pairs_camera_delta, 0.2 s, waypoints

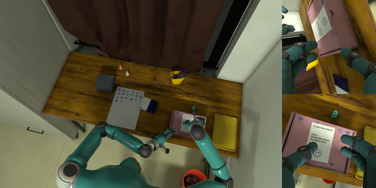R 312 160 1272, 15 -12 98, 98 -14 -16, 39, tips 0 -29 145, 12 28 147, -12 28 146. L 174 241 1286, 65 -24 72, -41 69 60, 40, tips 0 29 145, 12 -28 146, -12 -28 147. Base. Camera 2242, -4 -43 -90

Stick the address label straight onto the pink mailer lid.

R: position x=+0 y=-5 z=+16 rotation rx=-1.9 ry=-0.6 rz=+0.4 grip=-9 thumb thumb_x=+0 thumb_y=+7 thumb_z=-1 index index_x=+0 index_y=-6 index_z=-1 middle middle_x=+0 middle_y=-6 middle_z=-1 | L: position x=+0 y=+0 z=+0 grip=+1 thumb thumb_x=+0 thumb_y=+0 thumb_z=+0 index index_x=+0 index_y=+0 index_z=+0 middle middle_x=+0 middle_y=-1 middle_z=+0 | base forward=+0 left=+0 turn_left=+0.0
